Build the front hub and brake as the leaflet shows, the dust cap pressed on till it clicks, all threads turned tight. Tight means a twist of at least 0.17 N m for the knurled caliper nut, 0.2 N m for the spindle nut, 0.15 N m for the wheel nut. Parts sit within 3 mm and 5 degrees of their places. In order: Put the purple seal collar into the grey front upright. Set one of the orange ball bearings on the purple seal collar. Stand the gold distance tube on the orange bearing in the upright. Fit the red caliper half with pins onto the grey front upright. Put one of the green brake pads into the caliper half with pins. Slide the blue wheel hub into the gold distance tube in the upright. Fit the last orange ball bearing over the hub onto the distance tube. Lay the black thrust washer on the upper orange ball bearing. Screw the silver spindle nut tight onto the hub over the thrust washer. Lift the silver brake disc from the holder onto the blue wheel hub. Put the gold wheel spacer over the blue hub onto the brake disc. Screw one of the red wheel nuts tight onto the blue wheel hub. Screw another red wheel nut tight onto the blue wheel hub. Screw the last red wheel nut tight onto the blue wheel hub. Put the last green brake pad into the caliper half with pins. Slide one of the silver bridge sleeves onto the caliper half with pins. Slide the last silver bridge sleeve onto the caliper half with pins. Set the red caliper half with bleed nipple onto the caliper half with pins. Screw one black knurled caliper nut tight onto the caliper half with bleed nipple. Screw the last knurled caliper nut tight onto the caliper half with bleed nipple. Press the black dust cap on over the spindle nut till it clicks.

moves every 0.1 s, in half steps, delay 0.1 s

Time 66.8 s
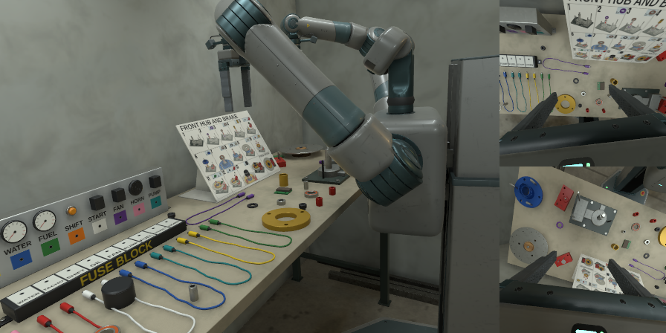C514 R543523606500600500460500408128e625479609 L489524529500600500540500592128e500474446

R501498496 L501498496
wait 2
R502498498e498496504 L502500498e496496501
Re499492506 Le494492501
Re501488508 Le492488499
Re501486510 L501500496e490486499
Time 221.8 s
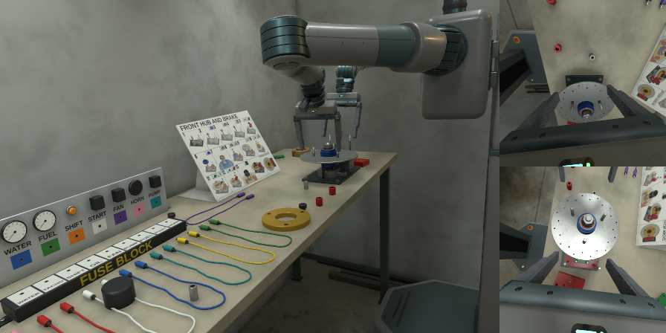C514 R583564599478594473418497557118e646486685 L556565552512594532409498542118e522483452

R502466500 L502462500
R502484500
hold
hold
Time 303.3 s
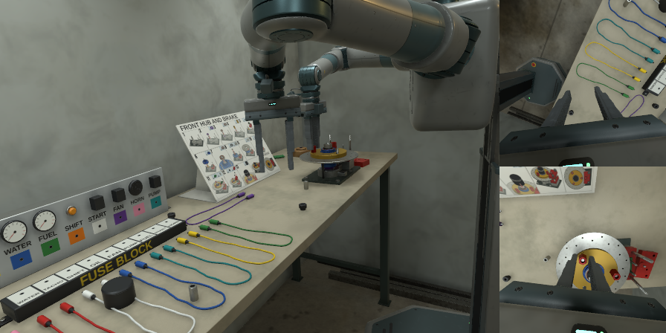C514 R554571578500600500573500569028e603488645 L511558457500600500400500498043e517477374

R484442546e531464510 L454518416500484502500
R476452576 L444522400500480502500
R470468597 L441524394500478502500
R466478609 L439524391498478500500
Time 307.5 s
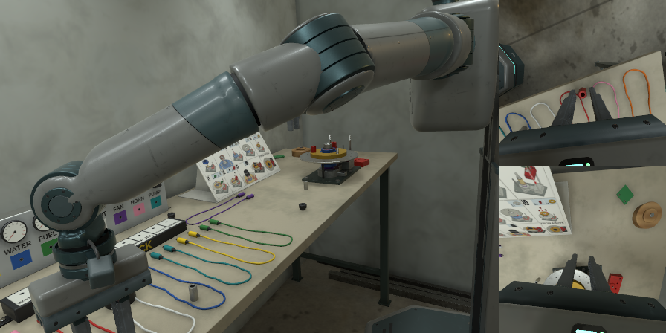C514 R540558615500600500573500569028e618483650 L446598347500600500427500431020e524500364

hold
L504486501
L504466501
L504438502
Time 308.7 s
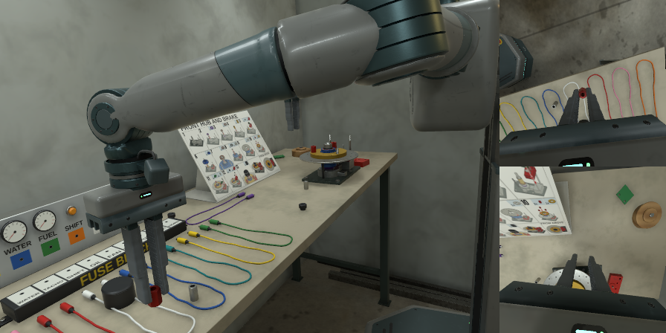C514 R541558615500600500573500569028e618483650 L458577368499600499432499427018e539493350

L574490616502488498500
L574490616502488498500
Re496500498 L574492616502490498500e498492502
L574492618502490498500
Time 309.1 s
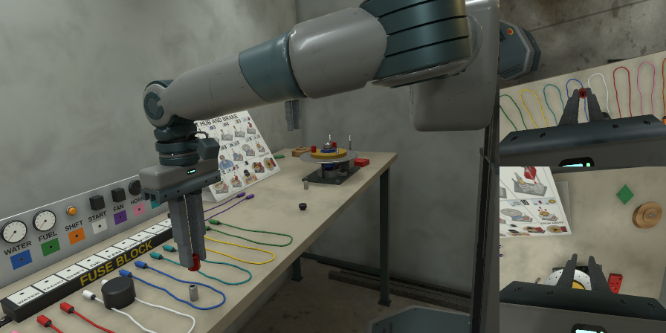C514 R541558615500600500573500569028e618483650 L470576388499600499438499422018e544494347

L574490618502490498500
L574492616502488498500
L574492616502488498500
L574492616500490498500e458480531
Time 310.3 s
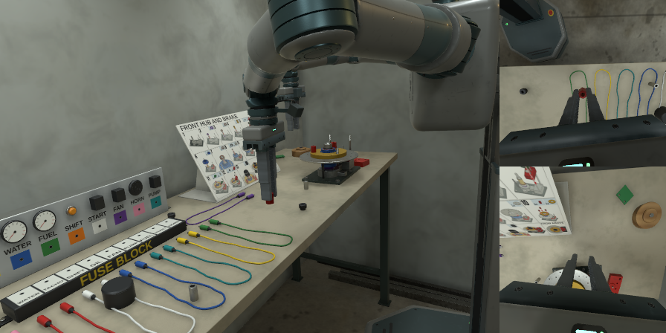C514 R540558615500600500573500569028e618482650 L505572447499600499453499412018e522484367

L572490614500488498500e422474621
L572490614502488500500e427476630
L572490614502490500500e434478639
L572490614502490500500e441480648
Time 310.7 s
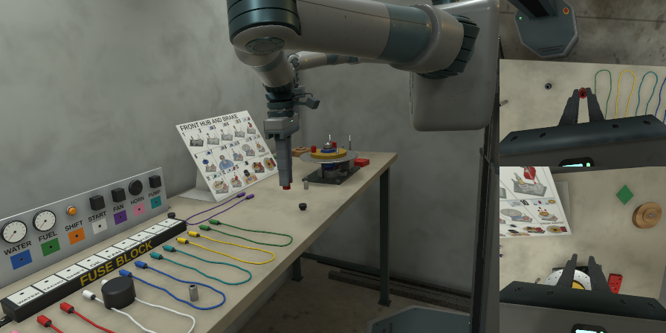C514 R540558615500600500573500569028e618483650 L519570471499600499461499408018e507478388

L572490614500490498500e449484651
L572490614500488498500e460486658
L570490614502488498500e472488656
L570490614502488500500e482490657
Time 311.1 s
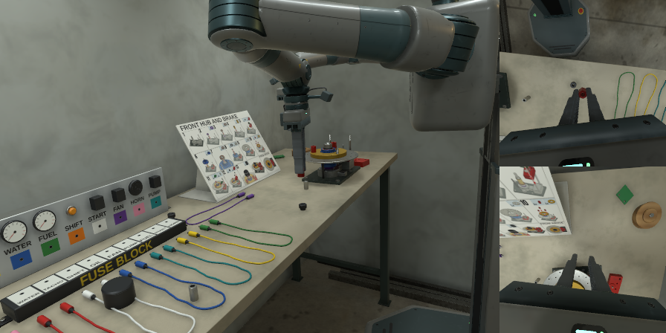C514 R541558615500600500573500569028e618483650 L531568491500600499467499406018e498475415

L570490612502490500500e493492654
L572490612502490500500e503494654
L570490612502490500500e512496647
L570492612502490498500e522500644
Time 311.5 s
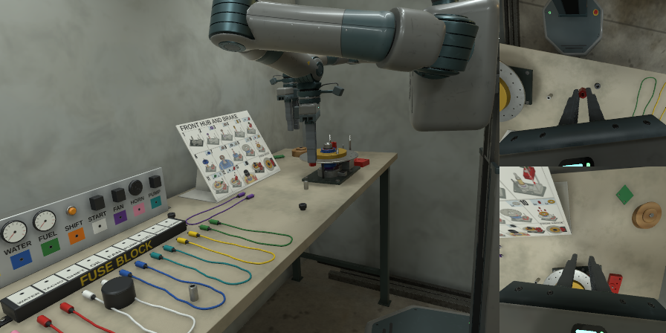C514 R541558616500600500573500569028e618483650 L543567512499600499473499404018e496473444

L570490612500490498500e529502639
L570490612502488500500e537498634
L571490610502488500500
L570490612502488500500
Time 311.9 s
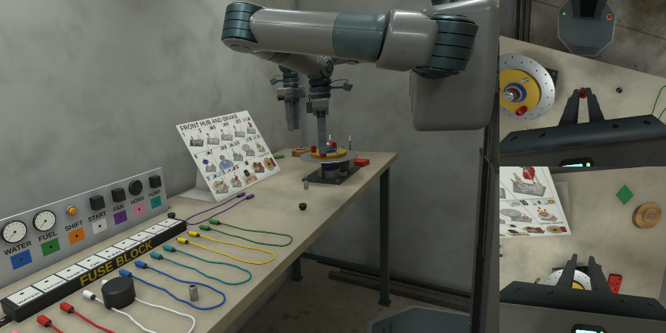C514 R541558616500600500573500569028e618483650 L555566532500600499480499402018e500472470

L569490612502490500500
L569492610502490500500
L566494603502490500500
L557498588502492500500
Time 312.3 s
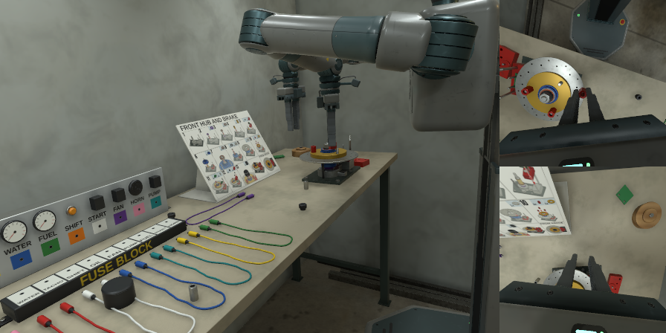C514 R541558616500600500573500569028e618483650 L567564553499600499486499401018e510472492

L542504566502494500500
L527508540
L512506518502498498500
hold
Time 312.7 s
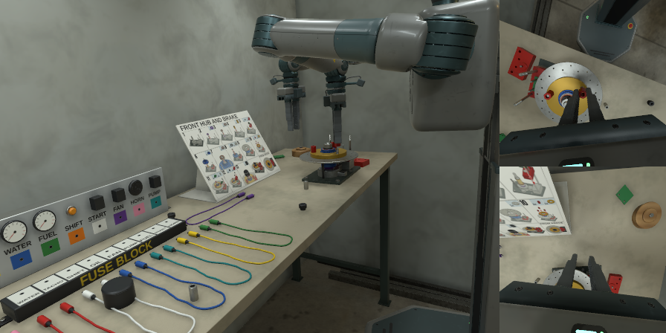C514 R541558616500600500573500569028e618483650 L574565564499600499490499401018e518474505

hold
hold
L502498498
hold
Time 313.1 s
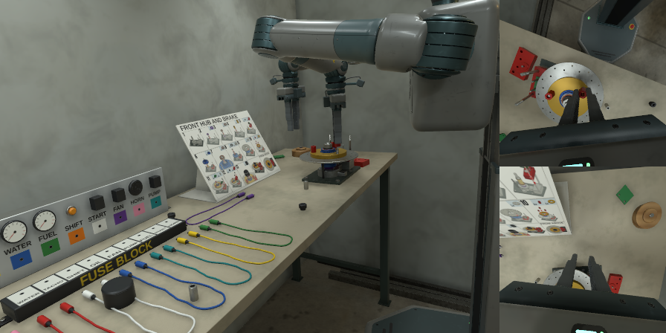C514 R541558616500600500573500569028e618483650 L574565565500600500490500400018e518475505

hold
L501498494
hold
hold
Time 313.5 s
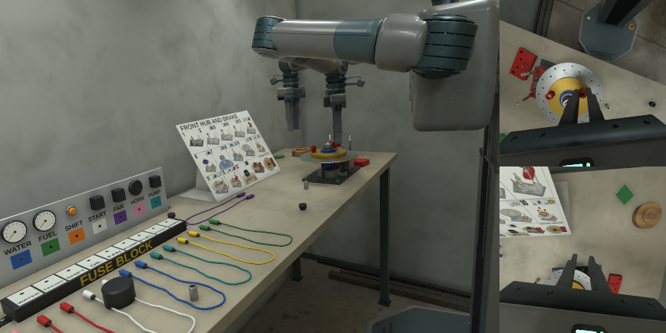C514 R541558616500600500573500569028e618483650 L574565565500600500490500400018e518475505

hold
hold
L498506498
L497512496
L497520496
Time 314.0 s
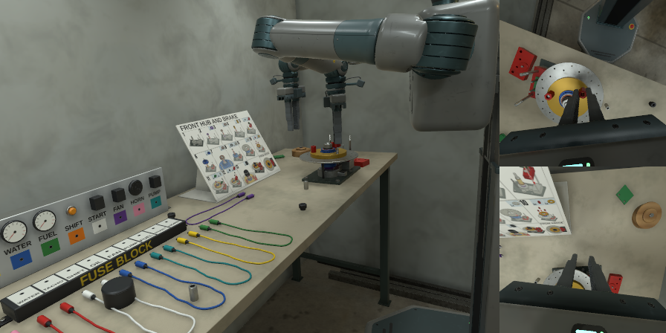C514 R541558616500600500573500569028e618483650 L574566564500600500490500400018e518475505

L499520496
L500522498
L500520498
L500514498
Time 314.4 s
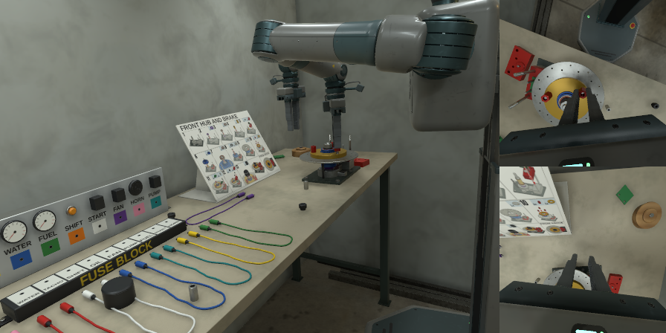C514 R541558616500600500573500569028e618483650 L573570564500600500490500400018e518478505

hold
hold
hold
L501502496500546502500e503502504
L501502496500592502500
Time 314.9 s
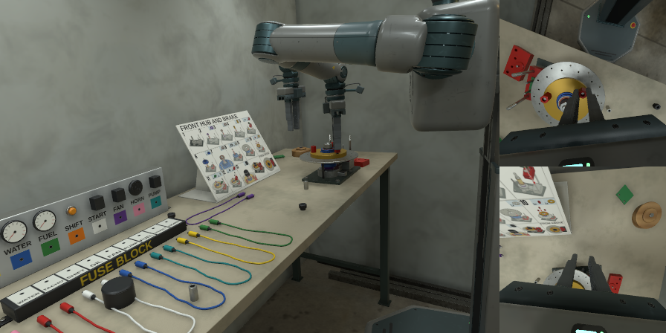C514 R541558616500600500573500569028e618483650 L574571564500600500490500400018e518479505

L500502498500626500500
L500502498500634500500
L502502498500636500500
L502502498500636500500
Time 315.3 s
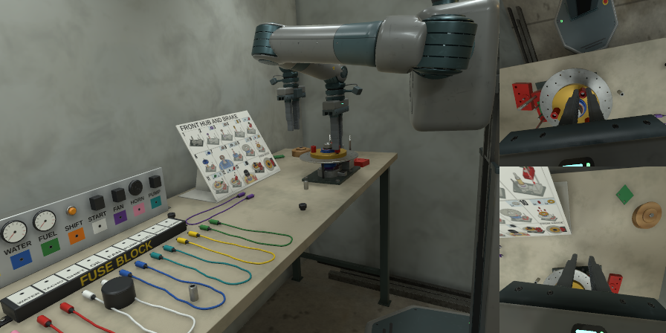C514 R541558616500600500573500569028e618483650 L574571564500600500433500426018e518480505

L502502496500636500500e498510500
L502502496500636500500
L502502496500638500500
L502502496500638500500
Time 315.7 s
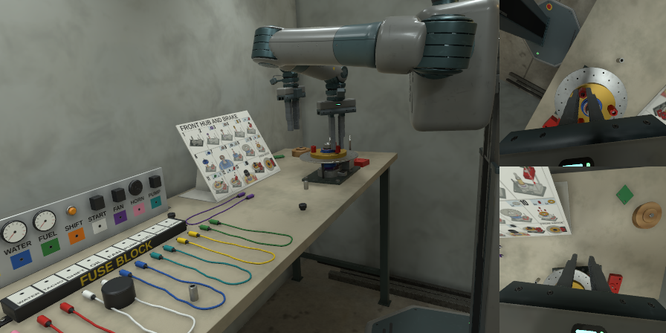C514 R541558616500600500573500569028e618483650 L574571564500600500400500499018e517481505

L502502496500638500500
L502502496500636500500
L502502496500636500500
L502502496500636500500
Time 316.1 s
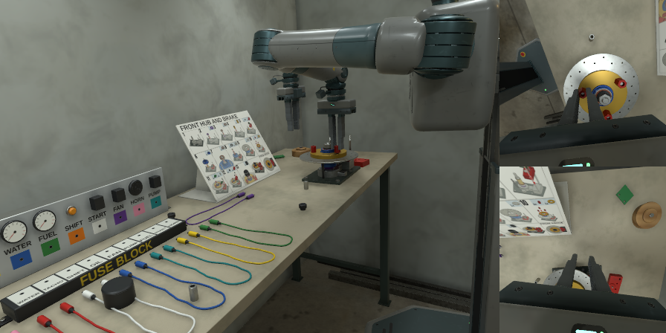C514 R541558616500600500573500569028e618483650 L574571564500600500432500574018e517483505

L502502496500638500500e502508502
L502502496500638500500
L502502496500636500500
L502502496500636500500
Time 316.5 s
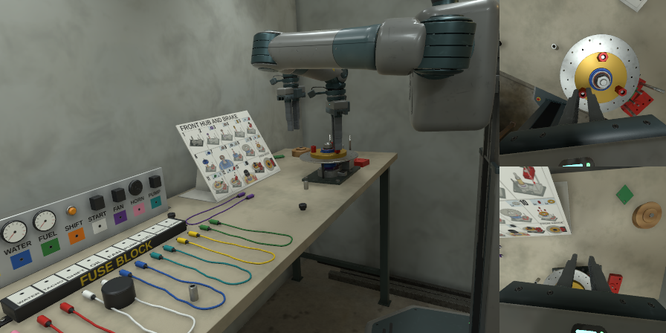C514 R541558616500600500573500569028e618483650 L574571564500600500509500600018e516484505

L501502496500636500500
L501502496500638500500
L501502496500638502500
L501502496500636502500e503504504
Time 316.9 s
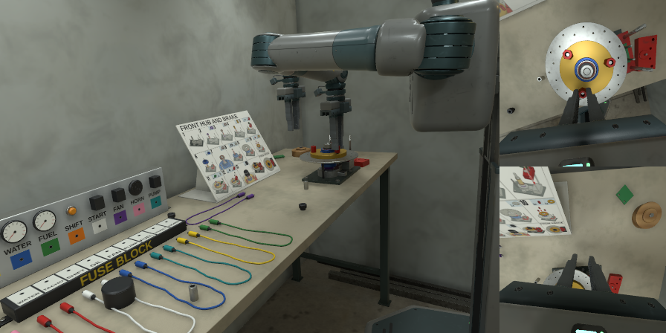C514 R541558616500600500573500569028e618483650 L574571564500600500580500561018e516486504

L501502496500636502500
L501502496500636500500
L501504496500634500500
L501502496500600502500
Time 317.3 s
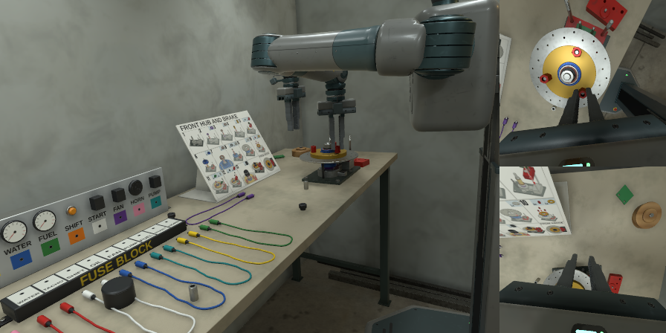C514 R541558616500600500573500569028e618483650 L574571564500600500600500492018e516486504

L501502496500556502500
hold
hold
hold
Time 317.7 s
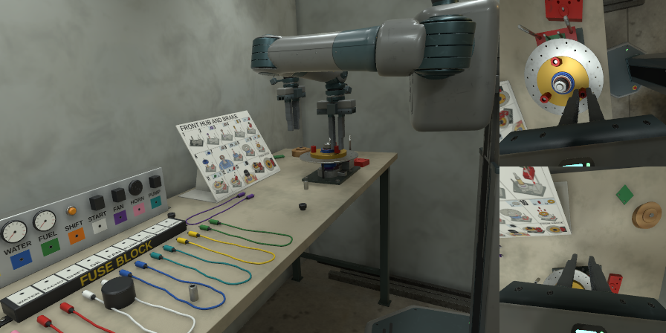C514 R541558616500600500573500569028e618483650 L574571564500600500582500442018e516487504

L501502496500500500510
hold
hold
hold
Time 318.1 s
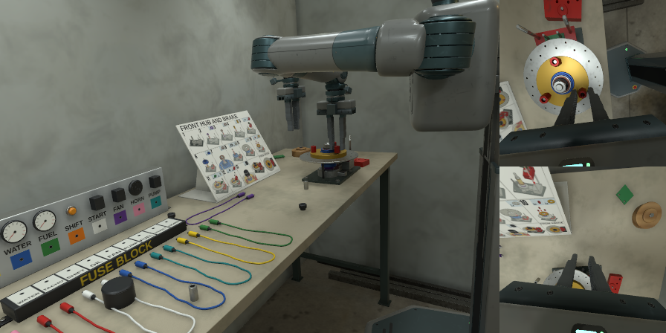C514 R541558616500600500573500569028e618483650 L573572564500600500581500442028e516487504

L502498498500498502500
L502498498500462502500
L500498498500418500500
L500498498500382500500
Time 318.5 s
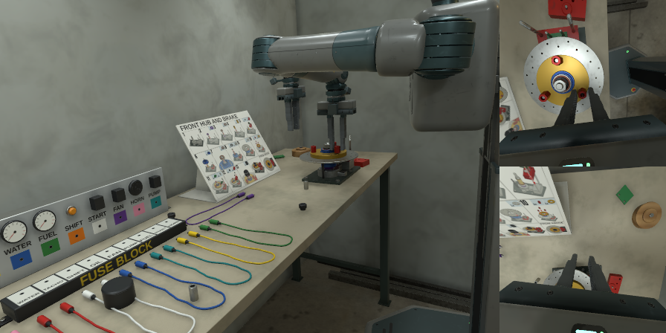C514 R541558616500600500573500569028e618483650 L574572564499600500588500452028e516487505

L501498496502370500500e498494498
L501498496502366500500
L500498498500366500500
L502498498500364500500
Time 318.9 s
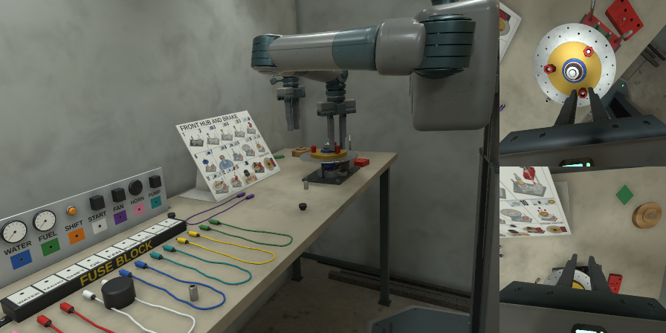C514 R541558616500600500573500569028e618482650 L573572564499600500596500528028e516486504

L502498498500364500500
L502498498502364500500e504492502
L501498496502366500500
L501498496500366500500
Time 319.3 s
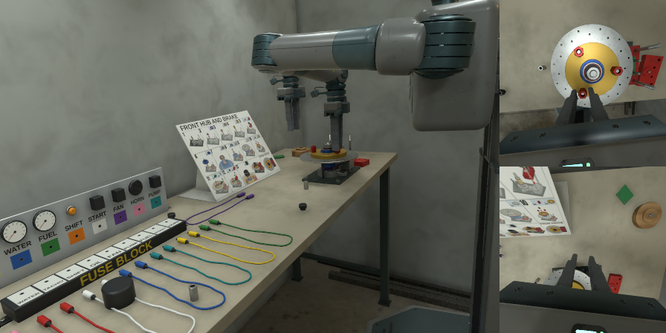C514 R541558616500600500573500569028e618483650 L574572564499600500544500590028e516486505

L501498496500364500500
L500498498500364500500
L502498498502364500500
L502498498502366500500
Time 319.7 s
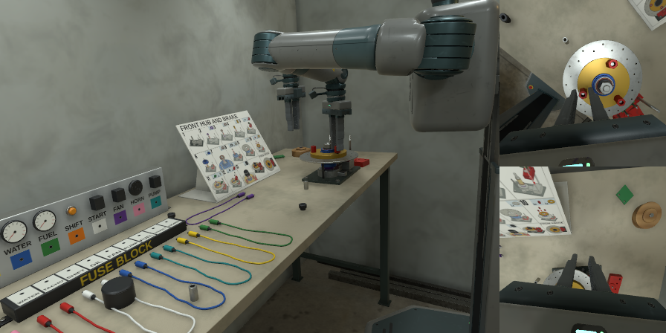C514 R541558616500600500573500569028e618483650 L573572564500600499463500593028e517484505

L502498498502366500500
L500498498500366500500e500492500
L501498496500364500500
L501498496500364500500
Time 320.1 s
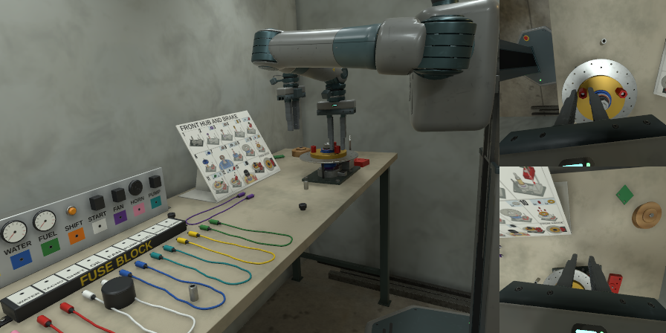C514 R541558616500600500573500569028e618483650 L574572564500600500407500535028e517483505

L502498496502364500500
L502498498502366500500
L500498498502366500500e502488500
L500498498500366500500
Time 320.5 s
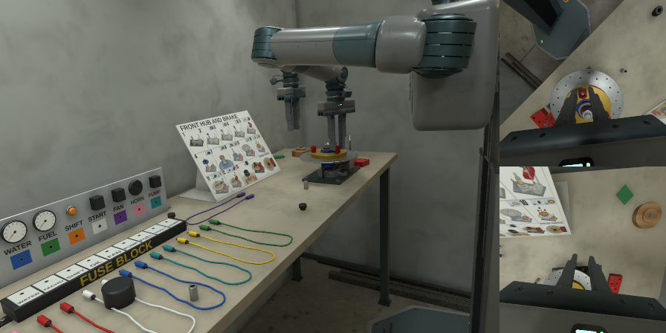C514 R541558616500600500573500569028e618482650 L574572564500600500411500455028e517482505

L500498498500364500500
L502498498500364500500
L502498498500394500500
L502498496500438500500
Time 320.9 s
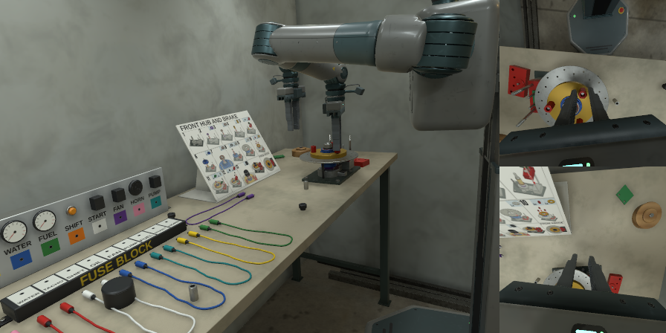C514 R541558616500600500573500569028e618482650 L574572564500600500473500404028e518479505

hold
hold
L500498498
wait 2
L500498498500500500472
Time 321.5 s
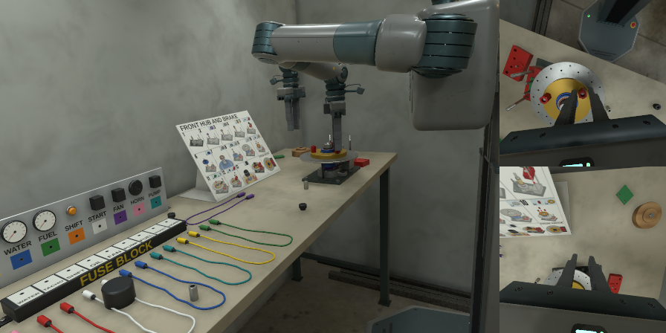C514 R541558616500600500573500569028e618482650 L574572564500600500490500400028e518479505

hold
hold
hold
L502498496500510500500
L502498496500552500500
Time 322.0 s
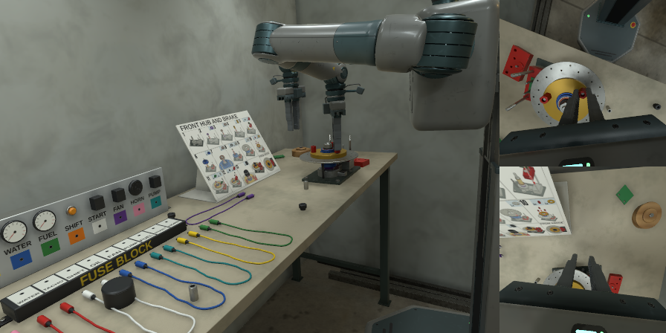C514 R541558616500600500573500569028e618482650 L574572564500600500490500400018e518479505

L502498496500594500500
L502498496500624500500
L502498496500632500500e496508498
L502498496500636500500
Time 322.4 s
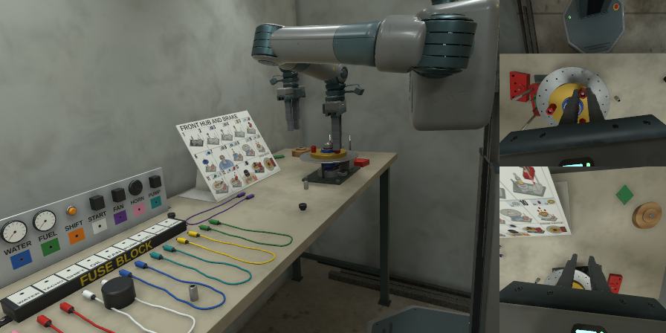C514 R541558616500600500573500569028e618482650 L574572564500600500456500410018e518480505

L501498496500636500500
L501498496500636500500
L501498496500634500500
L501498496500634500500
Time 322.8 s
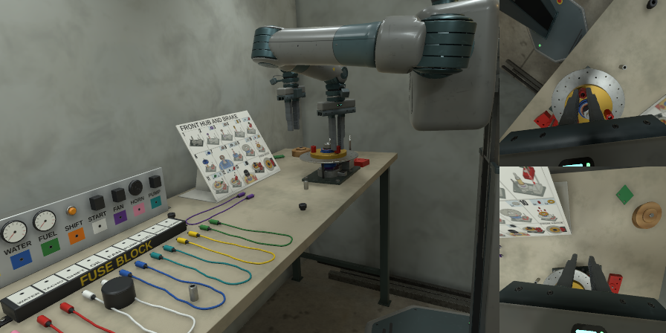C514 R541558616500600500573500569028e618482650 L574572564500600500402500482018e517482505

L502498496500636500500
L502498496500636500500
L502498496500636500500
L502498496500636500500
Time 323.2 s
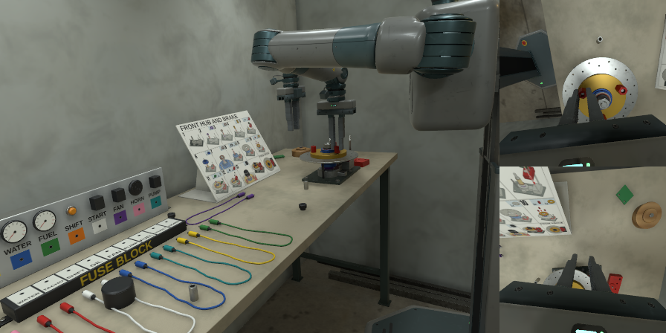C514 R541558616500600500573500569028e618482650 L574572564500600500415500552018e517484505

L502498496500636500500e500502500
L502498496500636500500
L501498496500634500500
L501498496500634500500
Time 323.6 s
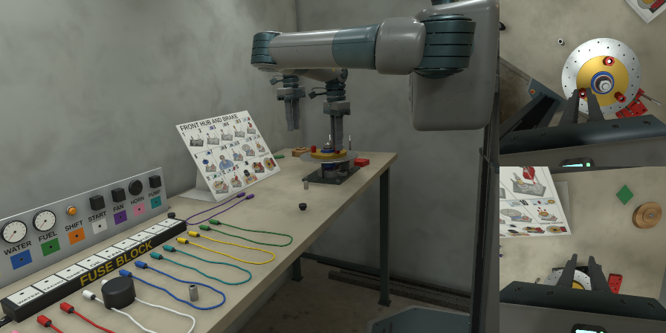C514 R541558616500600500573500569028e618483650 L574572564500600500492500600018e516484505

L501498496500636500500
L502498496500636502500
L502498496500636502500
L502498496500636502500
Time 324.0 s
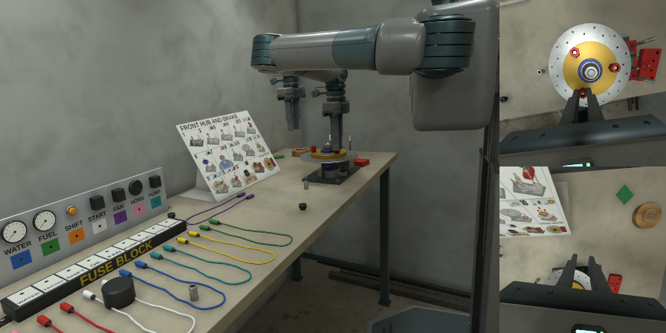C514 R541558616500600500573500569028e618483650 L574572564500600500568500573018e516486504

L502498496500636500500
L502498496500636500500
L501498496500634500500
L501498496500630502500
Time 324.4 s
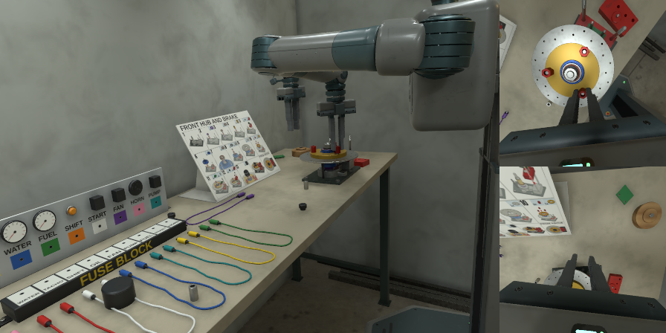C514 R541558616500600500573500569028e618483650 L574572564500600500600500499018e516487504

L502498496500594502500
L502498496500550500500
hold
hold
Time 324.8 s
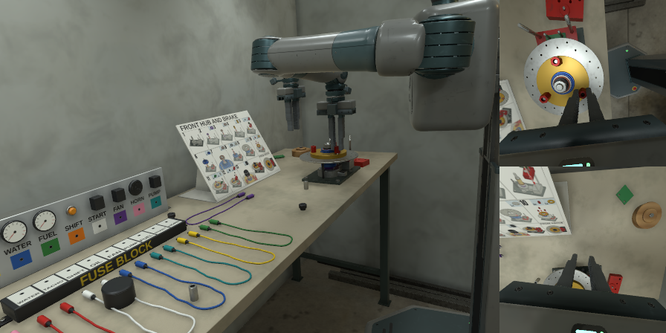C514 R541558616500600500573500569028e618483650 L574572564500600500581500442018e516488504

hold
L501498496500498500510
hold
L500498498500494502500e502496502
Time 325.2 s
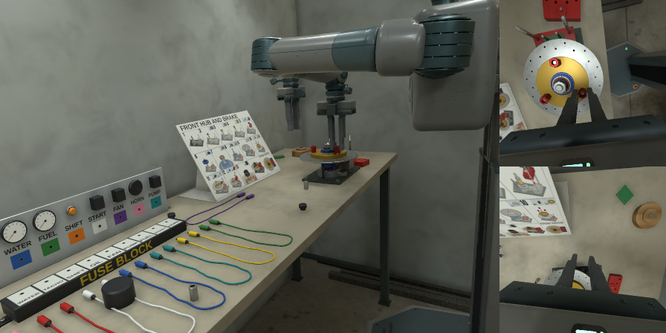C514 R541558616500600500573500569028e618483650 L574572564500600500580500440028e516488504

L500500498500458502500e502494502
R500498498 L502498498500414500500
L502498498500380500500
L500498498500368500500
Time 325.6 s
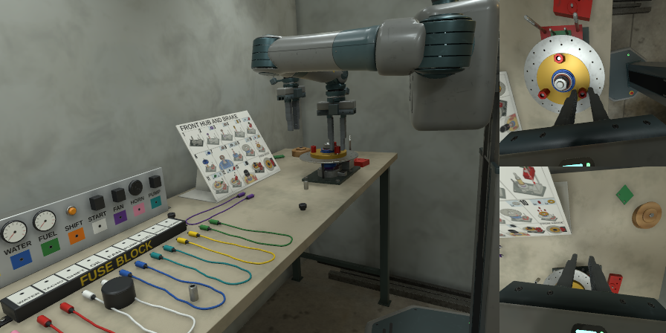C514 R541558616500600500573500569028e618482650 L574572564500600500592500460028e516487505

L500498498502366500500
L500498498502366500500e502492500
L502498498502366500500
L502498498500364500500
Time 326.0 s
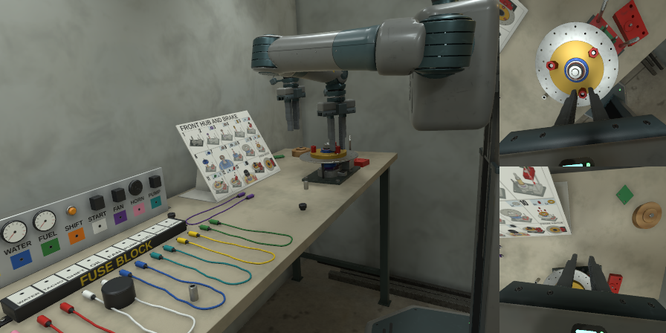C514 R541558616500600500573500569028e618483650 L574572564500600500592500539028e516486505

L502498496500364500500
L501498496500364500500
L501498496500366500500
L501498496500366500500
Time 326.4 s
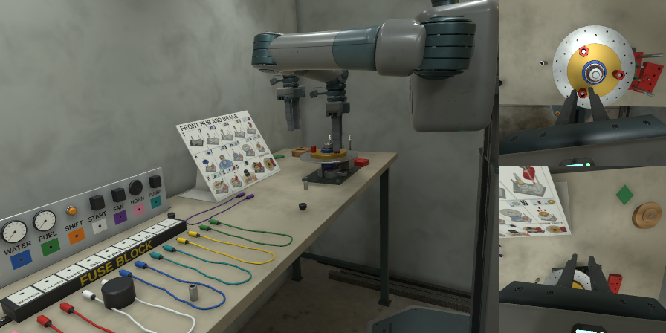C514 R541558616500600500573500569028e618483650 L574572564499600500533500594028e517485505

L500498498502364500500
L500498498502364500500
L500498498502364500500
L500498498500366500500e500492500
